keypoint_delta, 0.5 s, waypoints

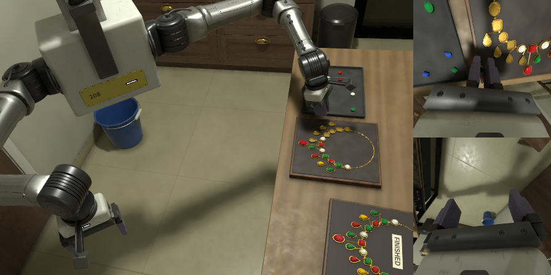R -322 689 367, 0 100 0, -92 0 -40, 94. L 269 871 867, 22 97 -14, -54 0 -84, 11. Camera 1742, -9 74 67, 99 13 0

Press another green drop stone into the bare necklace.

R500500500 L468508412507500510493501493
